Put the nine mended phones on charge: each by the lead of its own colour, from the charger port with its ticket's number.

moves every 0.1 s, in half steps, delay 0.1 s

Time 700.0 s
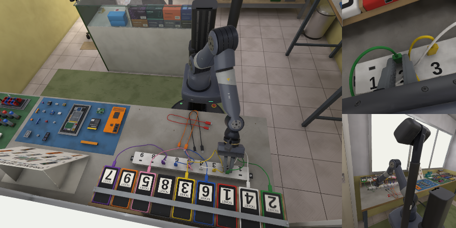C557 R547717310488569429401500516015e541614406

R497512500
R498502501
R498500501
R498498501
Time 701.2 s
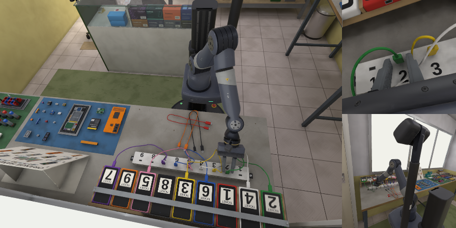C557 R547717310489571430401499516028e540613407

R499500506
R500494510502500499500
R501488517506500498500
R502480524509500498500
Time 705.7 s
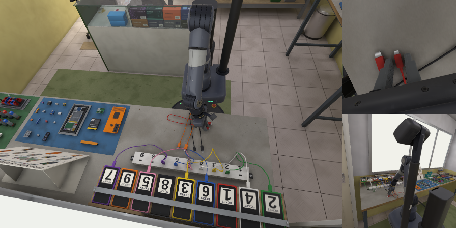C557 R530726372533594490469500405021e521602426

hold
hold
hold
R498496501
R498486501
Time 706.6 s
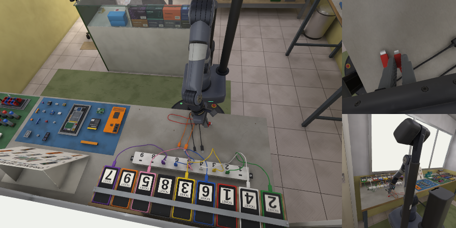C557 R530717373533594489470500405012e522600433

R502394519498500491500
R509384524494504489500
R517384527494512489500
R524384532494518487500
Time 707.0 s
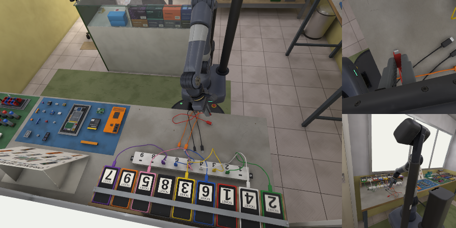C557 R531692377539591485468499405012e526596452

R528388534493522485500
R532386533493526485500
R533390525494528487500
R533388512494532487500
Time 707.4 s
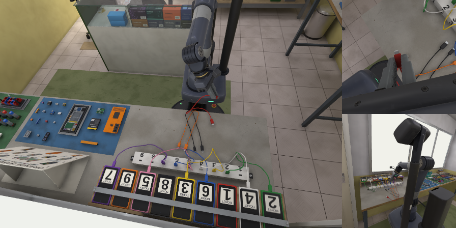C557 R538667384544586473451498413012e532598477

R529388494494534489500
R528390477492538494500
R526392463491540495500
R526390453491542495500
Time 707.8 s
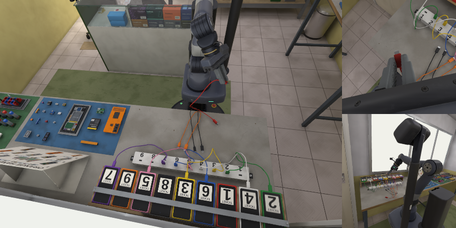C557 R544642381539582457429497430012e531601490

R525392448489542493500
R525394448488540492500
R526390450487542490500
R526398453487540490500
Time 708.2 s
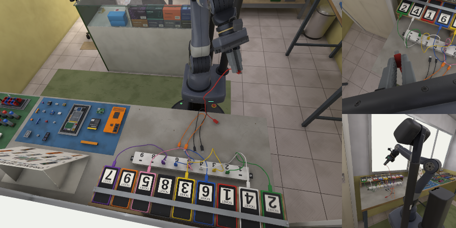C557 R550618371527576441411496455012e524600487

R530408455487540490500
R535428461488538492500
R543446465491540495500
R548462471493540498500
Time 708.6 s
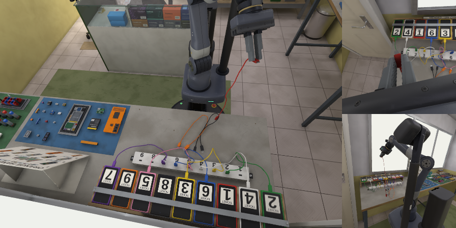C557 R558599362511569428401498484012e521597475

R551474477494540499500
R544480482494536499500
R534486485494526499500
R521492491496516498500
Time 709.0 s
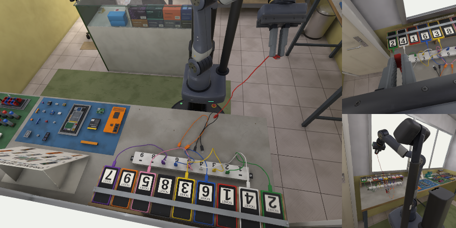C557 R569593357490565425401499512012e526596460

R507498496497510500500
hold
R496502501500500500500
hold
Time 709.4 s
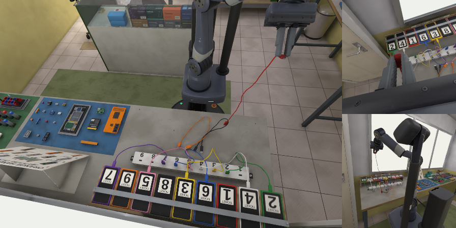C557 R571592356486564424402499518012e530596456

hold
hold
hold
hold
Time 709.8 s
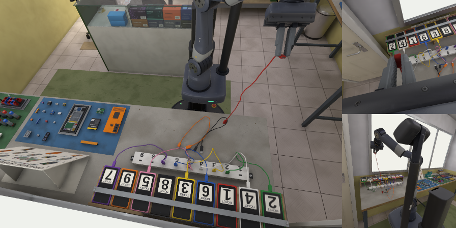C557 R571592356486564424402499517012e530596456

hold
hold
hold
hold
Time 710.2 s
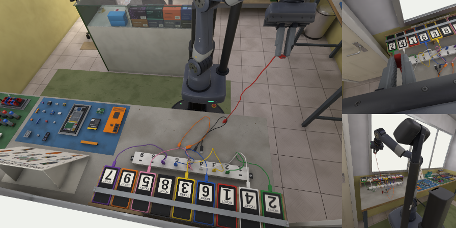C557 R571592356486564424402499517012e530596456

hold
R491510502
R481520505
R469534510
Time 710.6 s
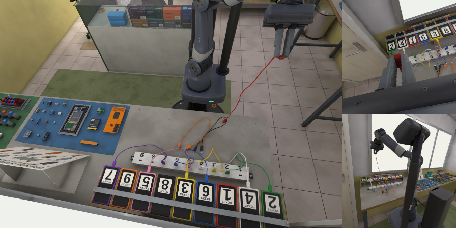C557 R570593356486564425402499517012e529596457

R456548513
R443562516
R434572518
R429574514
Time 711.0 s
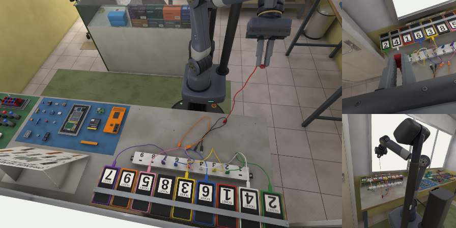C557 R559604359486564424402499517012e522596466

R425574510
R421570498
R417564487
R417556480
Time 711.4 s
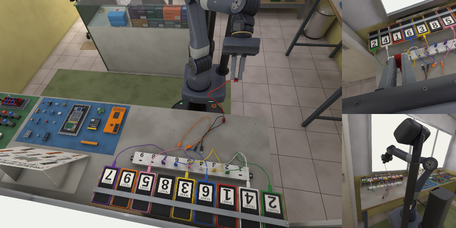C557 R543620359487564424401499517012e517599479

R424542480
R445512486
R469480497
R498442510
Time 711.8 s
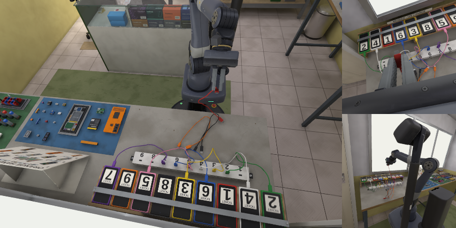C557 R529626356486564425401499517012e523599483

R522414521
R537398526
R543398527
R545416520
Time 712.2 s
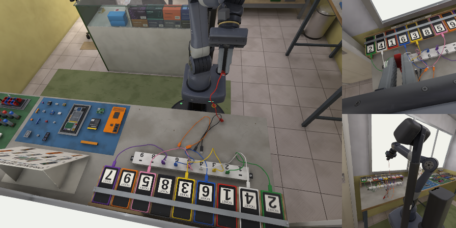C557 R534606360486564425402499517012e521599482

R546438512
R547464503
R549482496
R551490492
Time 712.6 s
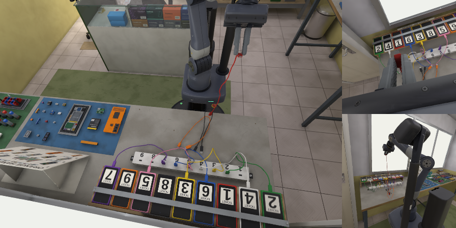C557 R545594363486564425402499518012e520597475

R551494489
R549496491
R551496492
R552496491
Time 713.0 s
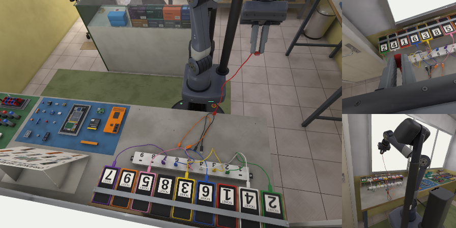C557 R556592361486564425402499518012e522596467

R551496489
R549496491
R548494492
R545496492
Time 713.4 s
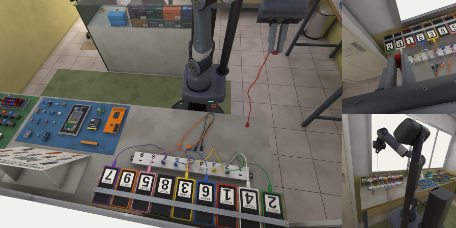C557 R568591359486564425402499518012e527596459

R536496494
R525498495
R516498497
hold
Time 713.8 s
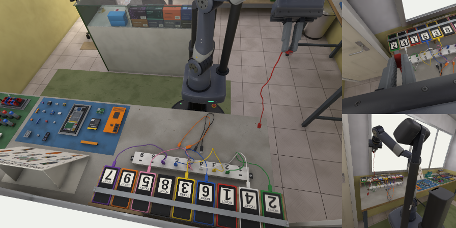C557 R575590357486564425402499517012e532596454

hold
hold
hold
hold
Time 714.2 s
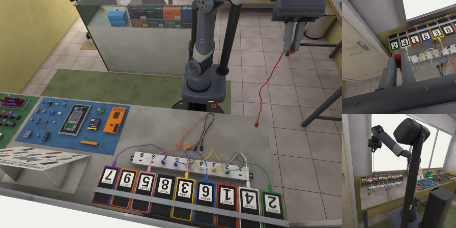C557 R576589357486564424402499517012e533596453

R496504501
hold
hold
hold
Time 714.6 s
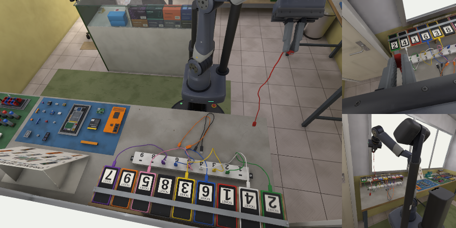C557 R576590357486564424402499517012e532596454

hold
hold
hold
hold
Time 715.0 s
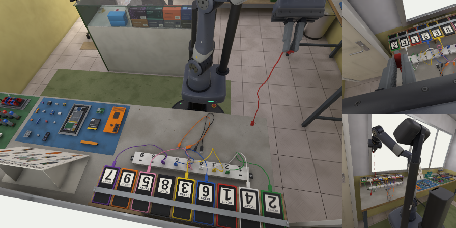C557 R576590357486564424402499517012e532596454

hold
hold
hold
hold
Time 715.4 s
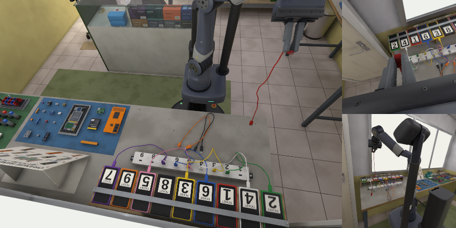C557 R576590357486564424402499517012e532596454

hold
hold
hold
hold
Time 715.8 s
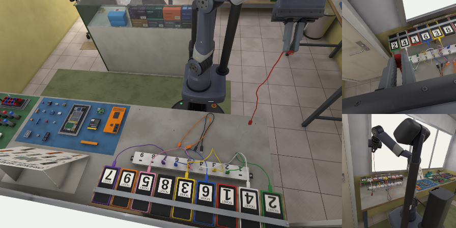C557 R576590357486564424402499517012e532596454

hold
hold
hold
hold
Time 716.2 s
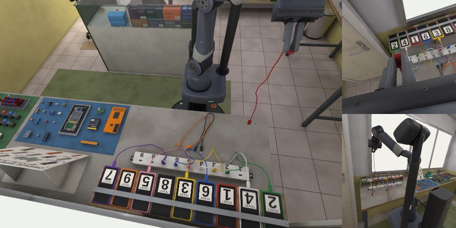C557 R576590357486564424402499517012e532596454

hold
hold
hold
hold
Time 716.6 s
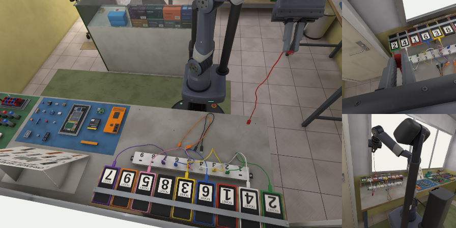C557 R576590357486564424402499517012e532596454

hold
hold
hold
hold
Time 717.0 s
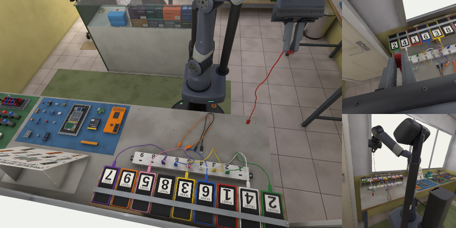C557 R576590357486564424402499517012e532596454

hold
hold
hold
hold
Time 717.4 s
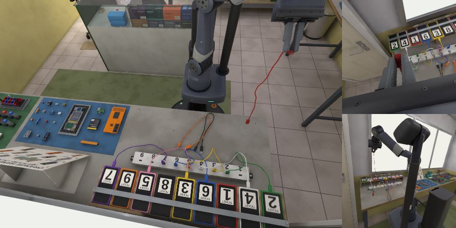C557 R576590357486564424402499517012e532596454

hold
hold
hold
R496512501
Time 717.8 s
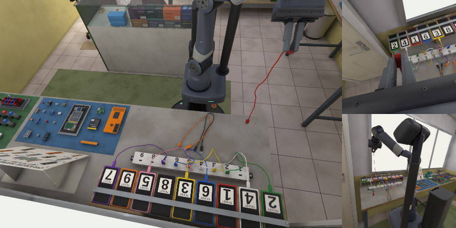C557 R576590357486564424402499517012e532596454

R493526501502500499500
R490544500504500499500
R485562497504500499500
R480582488506500498500
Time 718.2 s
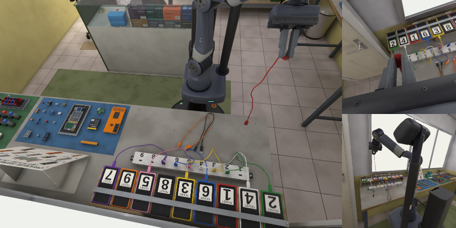C557 R574597357486565426402499517012e530596456

R474596477509500498500
R470604463510500500500
R464606452510500500500
R460610445512500498500
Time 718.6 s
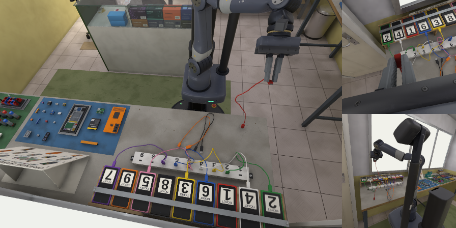C557 R569617351487570430402499517012e527596459

R459608443513500497500
R458608442513500497500
R456606440513500497500
R453604440516500497500
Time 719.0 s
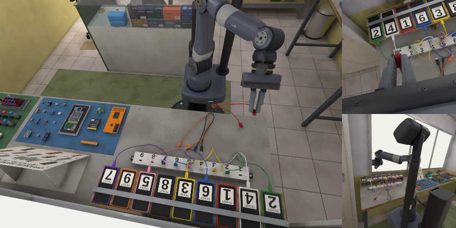C557 R560641338488577437402499517012e530596453

R454602437517500496500
R457598432517500496500
R458596423519500498500
R462590415519500498500
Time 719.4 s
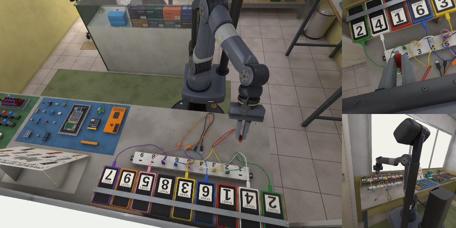C557 R550663323490585448401499517012e534599437

R465584413520500496500
R472580422517500496500
R478580435516500497500
R486582455512500498500
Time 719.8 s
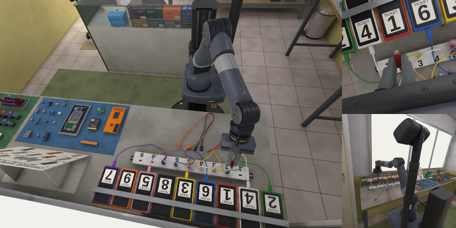C557 R543681305493592461401499517012e535609413

R490582472506500498500
R495572488
R497558497500500500500
R498538501
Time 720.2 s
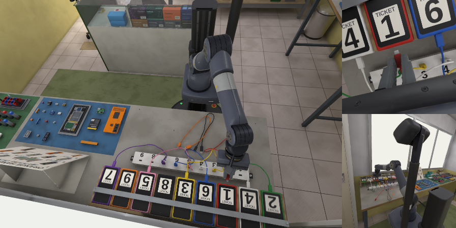C557 R542698299494594466401499517012e535617400

R498520501
R500508503
hold
hold
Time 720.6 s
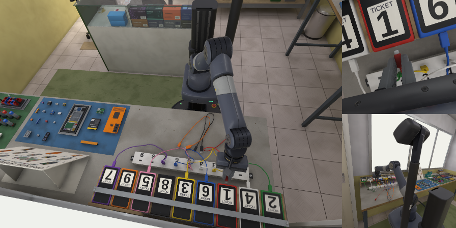C557 R542702299493594466401499517012e536619399

hold
hold
hold
R500500503
hold
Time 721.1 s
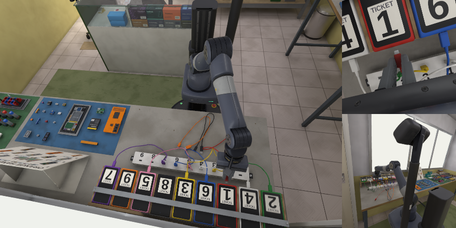C557 R542702299493594466401499517012e536619399

R500500503
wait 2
R499498498
R498498494
R498500491
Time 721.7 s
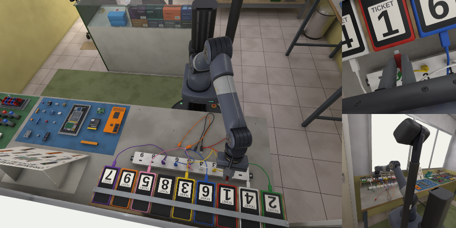C557 R542702299493594466401499517012e536619399

R496500493
R498500494
R496500493
R495502488
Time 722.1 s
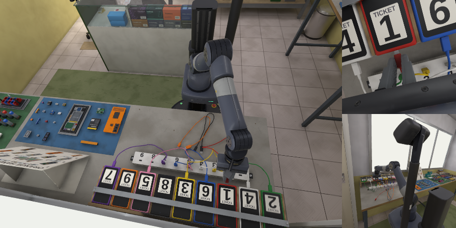C557 R542701297493594466401499517012e536620397

R495502484500500500500
R496504485
R496504485
hold
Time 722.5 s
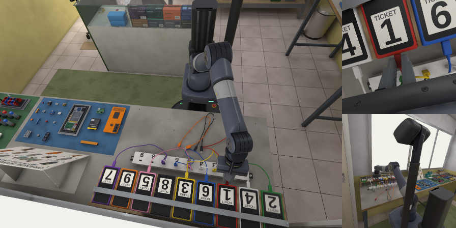C557 R541701296493594468401499517012e536622395

hold
hold
hold
hold
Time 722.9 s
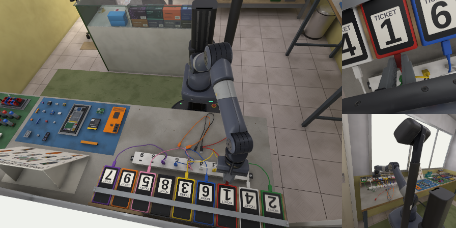C557 R541701296493595468401499517012e536622395

hold
hold
hold
hold
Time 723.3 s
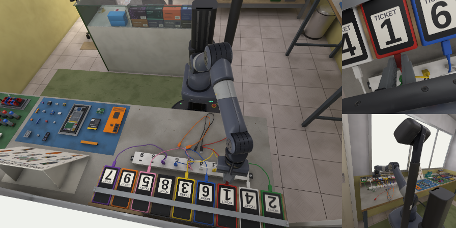C557 R541701296493595468401499517012e536622395

hold
hold
hold
hold
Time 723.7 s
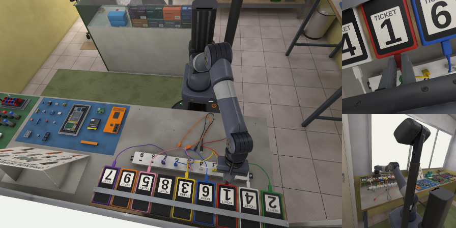C557 R541701296493595468401499517012e536622395

hold
R496502493
R499502498494500499516
hold
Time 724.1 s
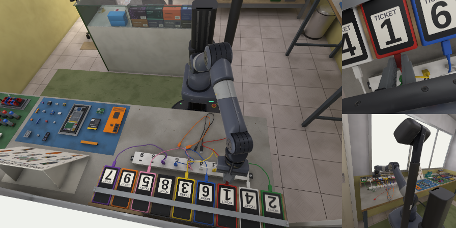C557 R541701296493594468401499517012e536622395

R497500500
hold
R498498504
R501490507
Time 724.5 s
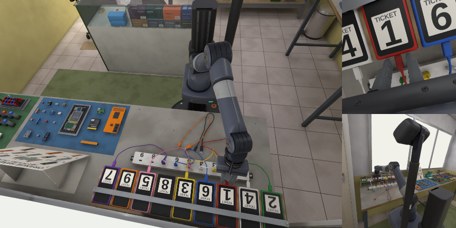C557 R541701295494594466401499517028e536621396

R502478512500500500500
R504464527503502497500
R510456544508504494500
R519456564514510486500
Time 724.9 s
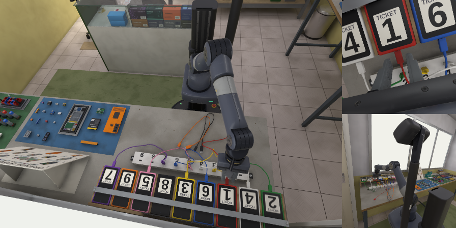C557 R542697298494594467402500518028e535619399

R528464585522516477500
R535478603534522469500
R544490617543528465503
R546500620548530464500
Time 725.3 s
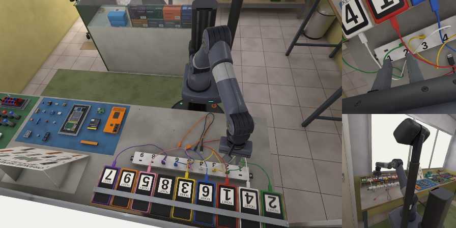C557 R548689315507598483405511530028e534612407

R546502620552530465500
R549502620556530467500
R549504617554528471500
R545516605551524477500
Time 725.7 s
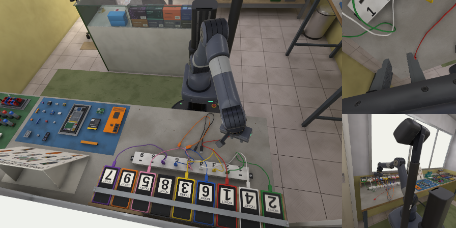C557 R559689341531594515419518556031e532608413

R537532589546520480500
R529552567537516485500
R518570547526510491500
R513584531518506493500
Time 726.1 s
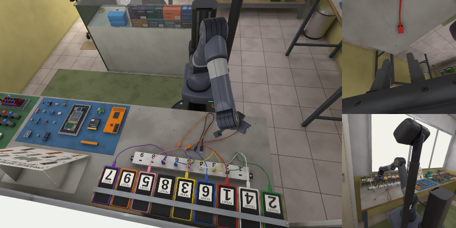C557 R567695360548580537431508572031e532608413

R509590524513504494500
R505580519510504497500
R504570515509504498500
R502552512506502498500
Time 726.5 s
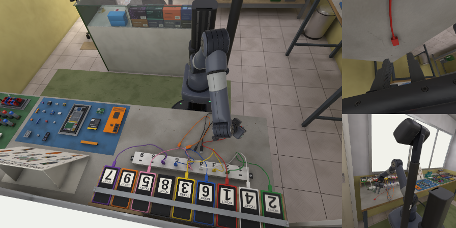C557 R570713365552573544434502575031e533615403

R501532507503502497500
R501514504
hold
hold
